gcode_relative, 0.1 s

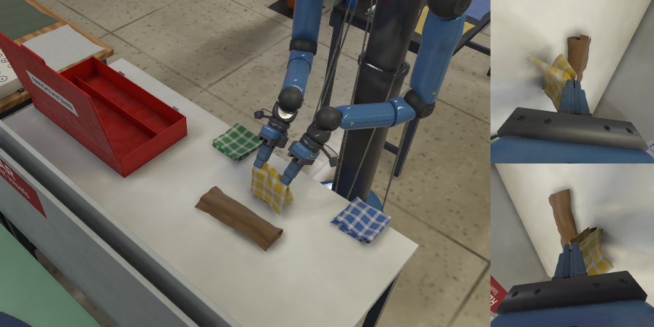R 485 -52 134, 63 3 -78, -78 0 -63, 4. L 483 54 139, 62 -12 -77, 78 0 63, 2. Base. Camera 1365 650 1305, -52 -45 -72, -67 74 3

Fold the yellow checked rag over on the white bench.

T1 G91 G1 X0.1 Y0.0 Z-3.6 A0.0 B0.0 C0.0 S0.0
T2 G91 G1 X-0.3 Y0.5 Z-4.1 A0.0 B0.0 C0.0 S0.0
